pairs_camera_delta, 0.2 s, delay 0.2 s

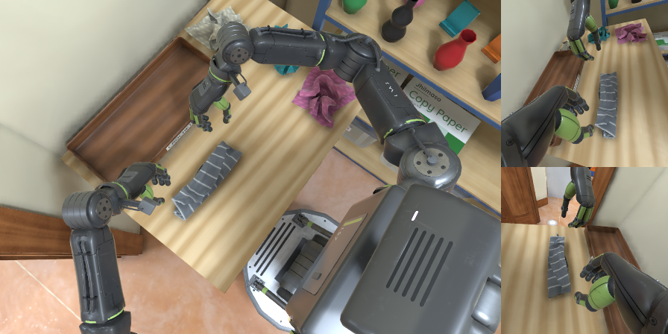R -84 -111 853, 21 45 87, -94 34 5, 30, tips 15 24 124, 21 70 126, 4 69 125, -13 70 122, -27 72 109. L -209 57 812, 26 40 88, -12 92 -38, 29, tips 15 -25 125, 21 -69 125, 4 -70 126, -13 -70 122, -28 -72 110. Base. Camera 933, 1 -25 -97

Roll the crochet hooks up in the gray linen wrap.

R: position x=+15 y=+5 z=+4 rotation rx=+0.3 ry=-6.7 rz=+7.1 grip=+1 thumb thumb_x=+0 thumb_y=+0 thumb_z=+0 index index_x=+0 index_y=+0 index_z=+0 middle middle_x=+0 middle_y=+0 middle_z=+0 ring ring_x=+0 ring_y=+0 ring_z=+0 little little_x=+0 little_y=+0 little_z=+0 | L: position x=+15 y=+11 z=+2 rotation rx=+7.4 ry=-2.9 rz=-1.7 grip=+1 thumb thumb_x=+0 thumb_y=+0 thumb_z=+0 index index_x=+0 index_y=-1 index_z=+0 middle middle_x=+0 middle_y=+0 middle_z=+0 ring ring_x=+0 ring_y=-1 ring_z=+0 little little_x=+0 little_y=+0 little_z=+0 | base forward=+0 left=+0 turn_left=+0.0
